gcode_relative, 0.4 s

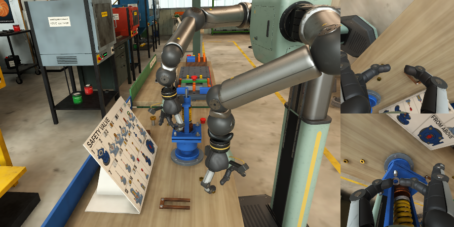R 508 106 941, -12 -7 -99, 45 -89 1, 12, tips 0 -18 129, 23 86 142, 0 12 130, -23 82 143. L 402 403 874, 0 -1 -100, 82 58 -1, 27, tips 0 24 129, 23 -103 129, 0 -21 131, -23 -102 130. Base. Camera 586 1058 1434, -6 -91 -40, -100 8 -4

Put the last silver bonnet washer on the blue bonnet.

T1 G91 G1 X1.5 Y1.4 Z-2.9 A0.0 B0.0 C0.0 S0.0
T2 G91 G1 X0.0 Y0.0 Z0.0 A0.0 B0.0 C0.0 S27.5
